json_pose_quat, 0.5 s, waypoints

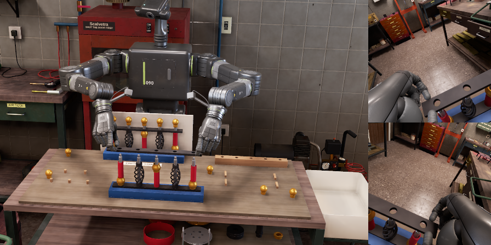R 681 -76 1068, 4 31 -95, 100 -1 4, 11, tips 16 29 107, 17 65 110, 6 45 63, -10 43 56, -22 42 51. L 683 209 1067, 3 -29 -96, -100 1 -3, 12, tips 17 -27 108, 18 -62 110, 6 -45 63, -10 -43 56, -22 -42 51. Base. Camera 2193 250 1755, -93 -6 -35, -7 100 3
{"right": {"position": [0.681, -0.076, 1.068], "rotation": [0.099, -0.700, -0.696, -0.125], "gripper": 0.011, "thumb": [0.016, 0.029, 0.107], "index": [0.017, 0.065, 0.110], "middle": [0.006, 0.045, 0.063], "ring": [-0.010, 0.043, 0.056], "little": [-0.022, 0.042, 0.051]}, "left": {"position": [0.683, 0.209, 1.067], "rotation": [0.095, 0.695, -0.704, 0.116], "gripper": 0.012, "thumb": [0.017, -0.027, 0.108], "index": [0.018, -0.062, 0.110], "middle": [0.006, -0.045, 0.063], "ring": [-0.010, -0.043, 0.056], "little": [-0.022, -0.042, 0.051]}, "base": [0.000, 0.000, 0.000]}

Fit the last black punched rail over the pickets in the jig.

{"right": {"position": [0.678, -0.076, 1.058], "rotation": [0.096, -0.699, -0.698, -0.124], "gripper": 0.000, "thumb": [0.017, 0.041, 0.101], "index": [0.020, 0.049, 0.101], "ring": [-0.011, 0.042, 0.056], "little": [-0.021, 0.040, 0.052]}, "left": {"position": [0.681, 0.211, 1.060], "rotation": [0.097, 0.696, -0.702, 0.116], "gripper": 0.000, "thumb": [0.016, -0.038, 0.100], "index": [0.021, -0.047, 0.101], "little": [-0.021, -0.042, 0.051]}, "base": [0.000, 0.001, 0.000]}
